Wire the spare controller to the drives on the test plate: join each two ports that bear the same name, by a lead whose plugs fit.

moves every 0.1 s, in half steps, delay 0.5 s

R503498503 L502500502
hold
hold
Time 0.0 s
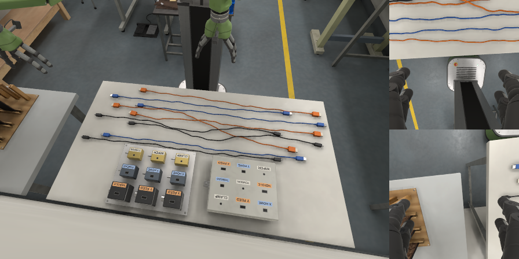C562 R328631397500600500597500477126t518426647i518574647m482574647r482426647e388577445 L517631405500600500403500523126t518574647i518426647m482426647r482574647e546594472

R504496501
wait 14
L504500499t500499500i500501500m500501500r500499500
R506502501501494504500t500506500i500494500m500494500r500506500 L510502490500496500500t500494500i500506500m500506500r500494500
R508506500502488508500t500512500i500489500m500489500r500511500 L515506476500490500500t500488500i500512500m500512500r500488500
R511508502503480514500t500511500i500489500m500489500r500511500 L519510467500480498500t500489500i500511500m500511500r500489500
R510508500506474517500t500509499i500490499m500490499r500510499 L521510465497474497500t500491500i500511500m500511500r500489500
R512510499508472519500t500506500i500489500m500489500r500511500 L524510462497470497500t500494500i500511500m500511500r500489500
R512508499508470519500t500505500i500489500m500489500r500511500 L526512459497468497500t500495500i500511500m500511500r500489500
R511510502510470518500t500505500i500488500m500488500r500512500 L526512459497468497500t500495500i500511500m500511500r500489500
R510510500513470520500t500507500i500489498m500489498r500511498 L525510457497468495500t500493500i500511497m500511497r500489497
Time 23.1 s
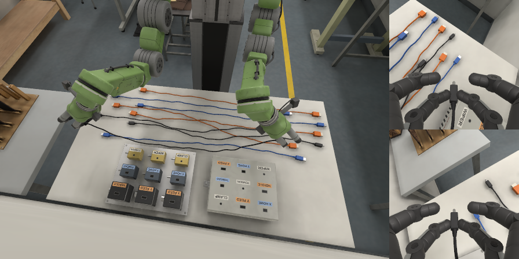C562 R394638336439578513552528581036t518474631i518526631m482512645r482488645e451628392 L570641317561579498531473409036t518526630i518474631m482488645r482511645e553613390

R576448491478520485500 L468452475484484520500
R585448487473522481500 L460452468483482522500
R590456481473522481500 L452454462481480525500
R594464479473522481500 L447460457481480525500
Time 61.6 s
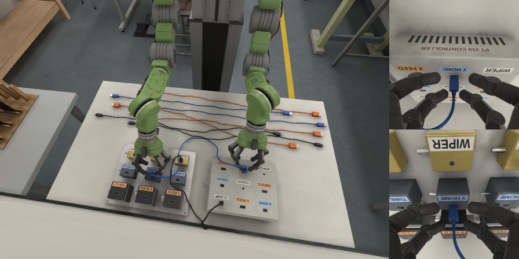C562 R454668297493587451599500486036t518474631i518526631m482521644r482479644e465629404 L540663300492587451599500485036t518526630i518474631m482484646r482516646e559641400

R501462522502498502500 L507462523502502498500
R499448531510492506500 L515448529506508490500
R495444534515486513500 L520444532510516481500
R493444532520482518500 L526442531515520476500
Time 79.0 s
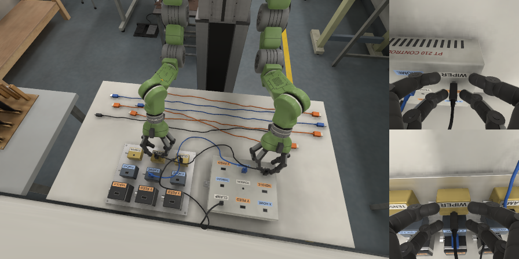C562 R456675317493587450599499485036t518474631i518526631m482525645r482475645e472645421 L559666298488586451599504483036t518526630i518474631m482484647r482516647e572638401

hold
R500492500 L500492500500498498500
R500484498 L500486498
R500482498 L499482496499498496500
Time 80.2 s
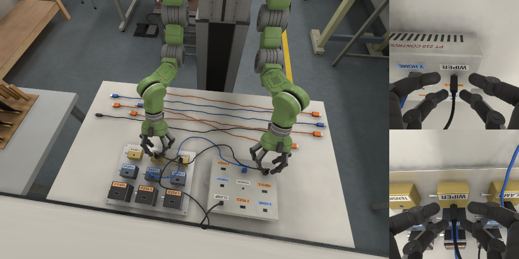C562 R456671316493587450599499485035t518474631i518526631m482517647r482483647e472643419 L559662297492587451599500485036t518526630i518474631m482484647r482516647e571636399

hold
Lm500517492r500483492
Lm500520490r500480490
hold
hold
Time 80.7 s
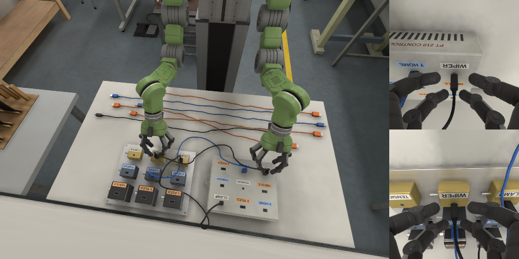C562 R456670316493587450599499486035t518474631i518526631m482517647r482483647e472643419 L558662296492587451599500485036t518526630i518474631m482487646r482513646e571636399

hold
hold
Rm500482494r500518494
hold
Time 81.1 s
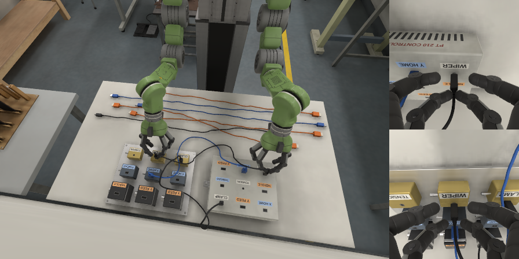C562 R456670316493587450599499486035t518474631i518526631m482517647r482483647e472643419 L558662296492587451599500485036t518526630i518474631m482491644r482509645e571636399

Rr500514495
Rm500482491r500517492
Rm500480489r500519490
hold
hold
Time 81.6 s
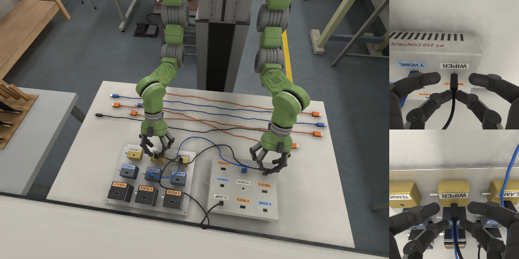C562 R456670316493587450599499486035t518474631i518526631m482509645r482491645e472643419 L558662296492587451599500485036t518526630i518474631m482491644r482509645e571636399

hold
hold
R501506504 L500508502
R501514504 L501516504
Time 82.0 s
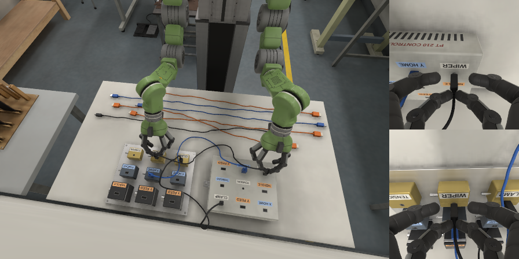C562 R456670316493587450599499486036t518474631i518526631m482509645r482491645e472643419 L558662296492587451599500485036t518526630i518474631m482491644r482509645e571636399

R503522503 L501524504
R503530503 L500532502
R502534502 L500538502
R502536500 L500540500504500499500
R500536502 L500536502
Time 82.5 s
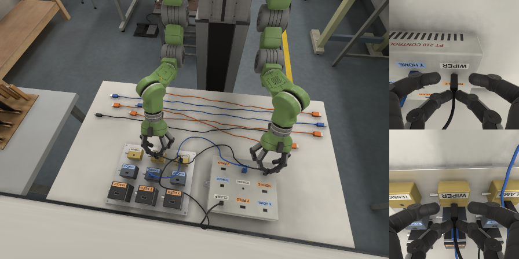C562 R456671316493586450599500486036t518474631i518526631m482509645r482491644e472643419 L558662296492587450599500485036t518526630i518474631m482491644r482509645e571636399

R501532504 L501532504
R501524504 L501524504
R503512503 L500512502
R503502503 L500502502
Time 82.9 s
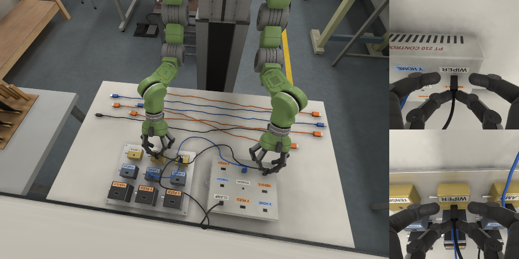C562 R456672316493585448599500486036t518474631i518526631m482509644r482491644e472644420 L558664297492585448599500485036t518526630i518474631m482491644r482509644e571637400

R501494504 L501494504
R501494504 L501494504
hold
hold
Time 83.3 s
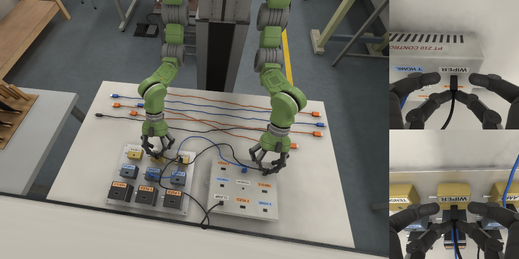C562 R456672316493585448599500486036t518474631i518526631m482509644r482491644e472644420 L559664296492585448599500485036t518526630i518474631m482491644r482509644e571638400

R501496504
Lm500501498r500500498
Lm500487499r500513499
Lm500488497r500512497
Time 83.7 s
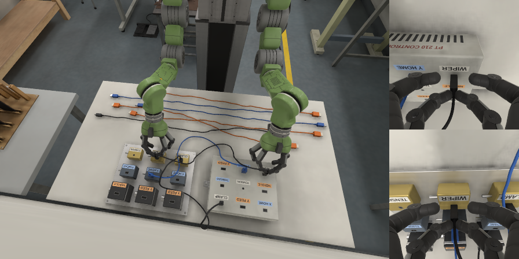C562 R456672316493587450599499485036t518474631i518526631m482509644r482491644e472644419 L558664296493586450599500485036t518526630i518474631m482491644r482509644e571637399

Lm500487498r500514499
Lm500497502r500503502
Lm500503504r500497504
Lr500494503
